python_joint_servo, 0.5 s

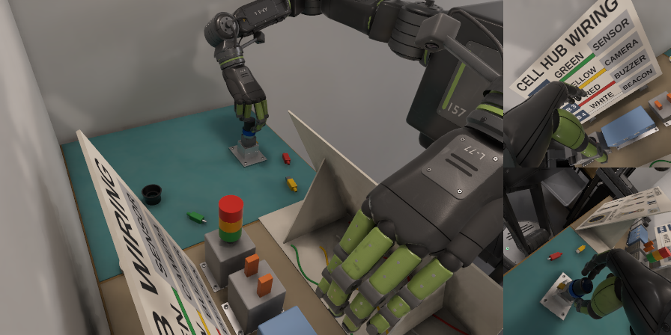R joints 95 88 -105 100 -54 80 87, 329 -397 107, 1 0 -100, -14 99 0, 41, tips 15 19 124, 24 74 125, 6 75 125, -10 40 66, -22 40 58. L joints 88 35 -55 103 61 -105 54, 518 149 323, 0 0 -100, -100 0 0, 96, tips 15 12 123, 21 -106 124, 4 -106 125, -13 -107 122, -28 -104 102. Torso joints 444. Base. Camera 729 247 588, -42 -65 -64, -86 50 6
right.servo_j([1.664, 1.543, -1.826, 1.742, -0.940, 1.400, 1.512])
right.gripper.move(0.041)
right.move_thumb(0.015, 0.019, 0.124)
right.move_index(0.024, 0.074, 0.125)
right.move_middle(0.006, 0.075, 0.125)
right.move_ring(-0.010, 0.040, 0.066)
right.move_little(-0.022, 0.040, 0.058)
left.servo_j([1.540, 0.609, -0.961, 1.799, 1.067, -1.838, 0.950])
left.gripper.move(0.096)
left.move_thumb(0.015, 0.012, 0.123)
left.move_index(0.021, -0.106, 0.124)
left.move_middle(0.004, -0.106, 0.125)
left.move_ring(-0.013, -0.107, 0.122)
left.move_little(-0.028, -0.104, 0.102)
torso.move(0.444)
base.move(0.000, 0.000, 0.000)

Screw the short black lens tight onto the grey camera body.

right.servo_j([1.653, 1.263, -1.845, 1.667, -1.107, 1.821, 0.816])
right.move_thumb(0.015, 0.018, 0.124)
right.move_index(0.024, 0.075, 0.125)
right.move_ring(-0.010, 0.040, 0.065)
right.move_little(-0.021, 0.039, 0.059)
left.servo_j([1.531, 0.614, -0.962, 1.811, 1.063, -1.835, 0.956])
torso.move(0.449)
